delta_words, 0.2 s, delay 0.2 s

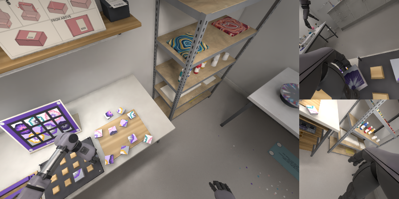R 323 774 -83, 16 99 -3, 3 3 100, 96, tips 15 -12 123, 26 105 124, 5 106 125, -16 106 122, -40 102 103. L -366 870 112, 0 100 1, -89 -1 46, 50, tips 15 -14 124, 23 -79 125, 5 -79 125, -12 -43 56, -28 -40 51. Base. Camera 956, 0 85 53, 100 0 0

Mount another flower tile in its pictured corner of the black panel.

R right 0t500500500r500500500 L left 23 down 12 near 53 tipnear 1 cw 28 close 15t501484498i499508499m500508498r500500500l500500500 B500500500
